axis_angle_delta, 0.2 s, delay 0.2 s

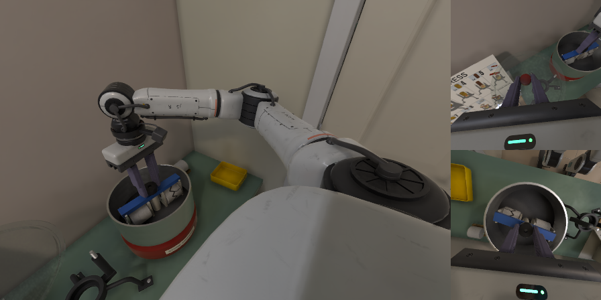R 489 -270 194, 0 0 -100, -4 100 0, 37. L 471 46 317, 54 -26 -80, -43 -90 0, 28. Base. Camera 115 -74 596, 41 -68 -60, -86 -52 0

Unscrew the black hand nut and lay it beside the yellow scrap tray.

right position: 0.0 0.0 0.4; rotation: 0.00 0.00 1.00 3.6; gripper: 2.8
left position: 0.0 0.0 0.0; gripper: 0.0
base: 0.0 0.0 0.0
